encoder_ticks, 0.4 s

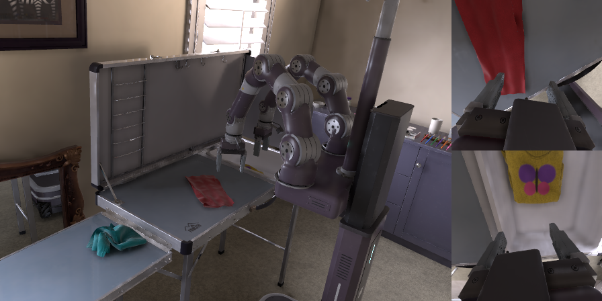R joints 15 30 32 90 -1 29 -19, 446 -292 874, 0 -1 -100, 9 -100 1, 86. L joints -23 24 29 99 1 28 -26, 400 43 901, -1 0 -100, -74 -67 1, 86. Torso joints 713. Base. Camera -381 1312 1580, 50 -78 -37, -81 -57 11
2214,2389,2406,3068,2038,2374,1834,86,1788,2323,2376,3178,2057,2366,1756,86,713,0,0,2048

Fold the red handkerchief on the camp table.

2091,2337,2419,3119,2045,2367,1828,81,1888,2330,2369,3164,2053,2380,1477,81,713,0,0,2048
